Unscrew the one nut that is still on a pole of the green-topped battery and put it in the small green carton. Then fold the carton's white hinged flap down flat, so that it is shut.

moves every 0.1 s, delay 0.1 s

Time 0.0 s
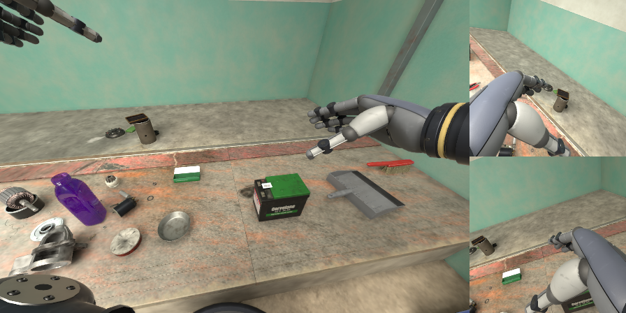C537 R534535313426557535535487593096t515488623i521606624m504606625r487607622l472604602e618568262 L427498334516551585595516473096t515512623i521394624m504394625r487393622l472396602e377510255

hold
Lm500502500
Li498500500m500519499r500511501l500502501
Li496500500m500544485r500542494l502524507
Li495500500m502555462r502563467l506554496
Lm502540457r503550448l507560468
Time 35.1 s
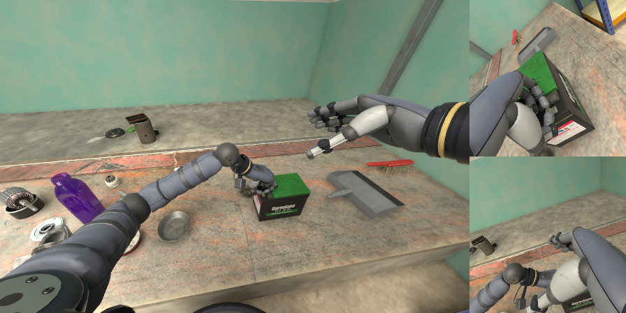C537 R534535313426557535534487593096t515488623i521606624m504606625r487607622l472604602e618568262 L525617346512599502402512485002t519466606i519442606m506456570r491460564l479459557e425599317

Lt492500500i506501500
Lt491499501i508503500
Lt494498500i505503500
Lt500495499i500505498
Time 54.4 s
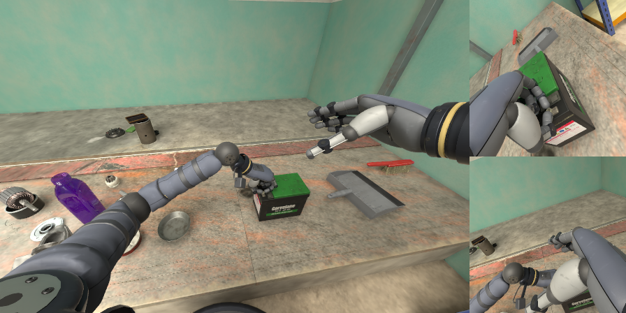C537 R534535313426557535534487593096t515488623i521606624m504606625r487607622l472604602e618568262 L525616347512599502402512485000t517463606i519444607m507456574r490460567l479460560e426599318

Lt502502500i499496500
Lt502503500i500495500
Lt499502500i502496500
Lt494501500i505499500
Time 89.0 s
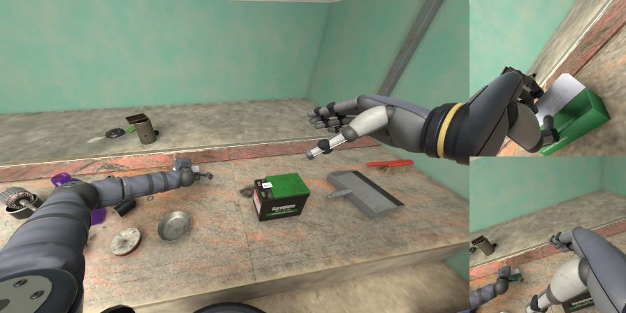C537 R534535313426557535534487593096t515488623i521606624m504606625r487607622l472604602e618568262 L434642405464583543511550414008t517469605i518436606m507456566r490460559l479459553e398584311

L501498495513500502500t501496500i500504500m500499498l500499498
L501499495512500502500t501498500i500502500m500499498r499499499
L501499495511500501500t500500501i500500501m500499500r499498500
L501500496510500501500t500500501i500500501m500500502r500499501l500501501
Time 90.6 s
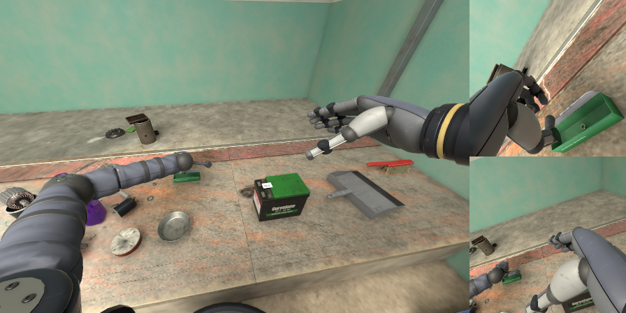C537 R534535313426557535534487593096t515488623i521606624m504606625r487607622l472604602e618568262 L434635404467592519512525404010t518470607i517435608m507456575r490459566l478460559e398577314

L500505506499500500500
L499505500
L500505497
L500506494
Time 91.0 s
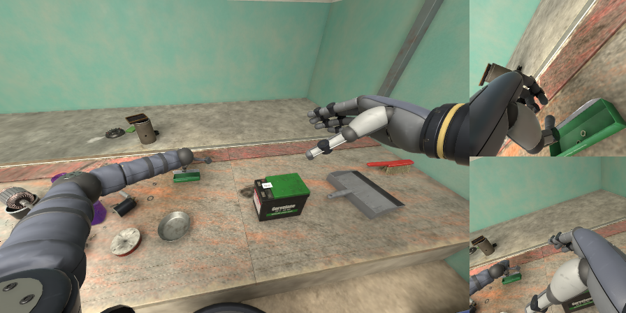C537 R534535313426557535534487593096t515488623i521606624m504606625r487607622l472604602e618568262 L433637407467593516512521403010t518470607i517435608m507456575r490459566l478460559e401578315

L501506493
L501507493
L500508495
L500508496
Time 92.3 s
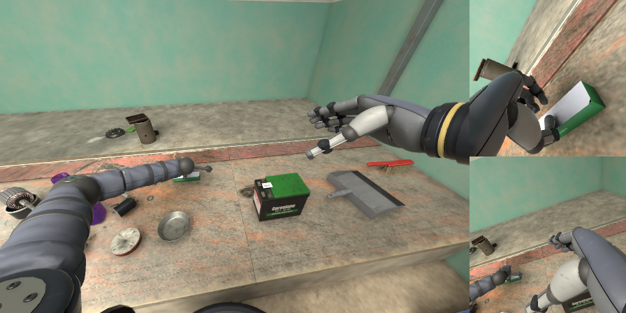C537 R534535313426557535534487593096t515488623i521606624m504606625r487607622l472604602e618568262 L434645403467593516512521403009t517470606i517435608m507456575r490459566l478460559e400579315

Lt500501500
L500503500
hold
L500503500
Lt501501502
hold
L500502500t502504502i500498499
L499498499502500500500
L499490498504501499500t502507503i500496500
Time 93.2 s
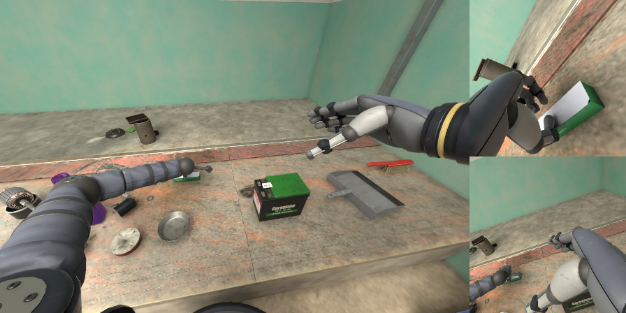C537 R534535313426557535534487593096t515488623i521606624m504606625r487607622l472604602e618568262 L434644403467593517512522403012t518472606i517434607m507456575r490459566l478460559e400579314

L500477496508502498500t501506501
L501467494512503496500t499504499i499496500
L500467492515504496500
L499471492515504496500t498502499i499496500
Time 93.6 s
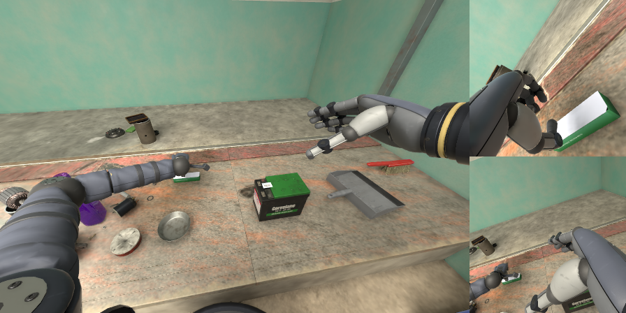C537 R534535313425557535534487593096t515488623i521606624m504606625r487607622l472604602e618568262 L434632401473590534509537408020t518477607i517430608m507456575r490459566l478460559e391576309

L499473493515504495500t499502500
L500474494515503495500t499503500i500496500
L500475493515503495500t500503500i500497500
L500475493516504495500t499503500i499496500
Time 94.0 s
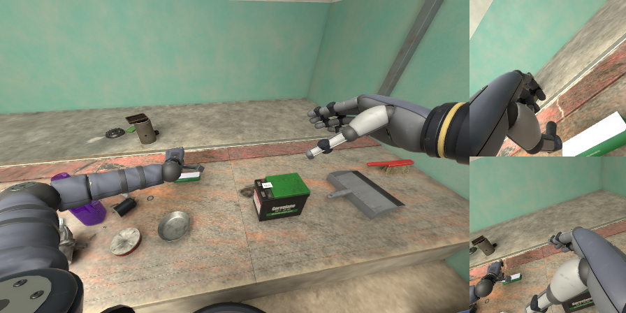C537 R534535313426557535534487593096t515488623i521606624m504606625r487607622l472604602e618568262 L434621399481583553508555417024t517480606i517426608m507456575r490459566l478460559e386574304

L499476493516504496500t499504501i499497500
L499477494514504496500t499504501i499496501
L500482496511503496500t499504503i499497503
L500490497507501498500
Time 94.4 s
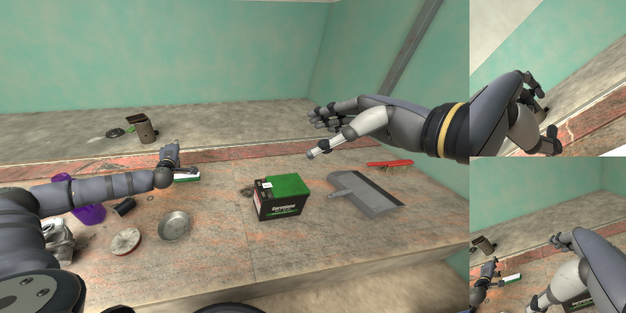C537 R534535313426557535534487593096t515488623i521606624m504606625r487607622l472604602e618568262 L434609397490569572508573432032t516485608i515421609m507456575r490459566l478460559e380571297

L501496499
L500499500
hold
hold
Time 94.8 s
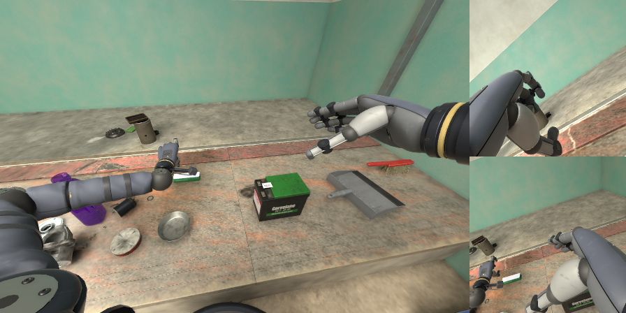C537 R534535313426557535534487593096t515488623i521606624m504606625r487607622l472604602e618568262 L435608396491567574508574434033t515486610i515420611m507456575r490459566l478460559e380571297

hold
hold
hold
hold
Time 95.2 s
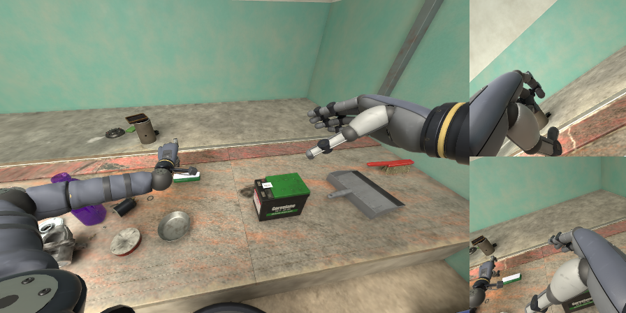C537 R534535313426557535534487593096t515488623i521606624m504606625r487607622l472604602e618568262 L435608396490567574508574433033t515486610i515420611m507456575r490459566l478460559e380571297

hold
hold
hold
hold
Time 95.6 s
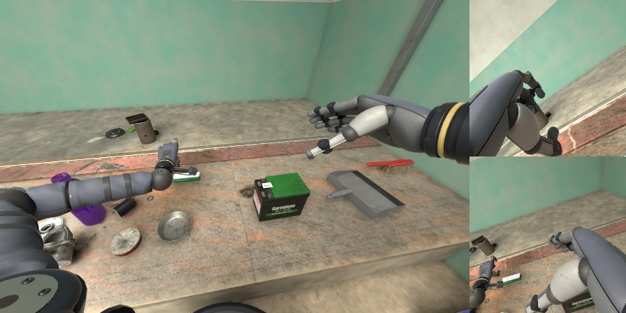C537 R534535313426557535534487593096t515488623i521606624m504606625r487607622l472604602e618568262 L435608396490567574508574433033t515486610i515420611m507456575r490459566l478460559e380571297

done
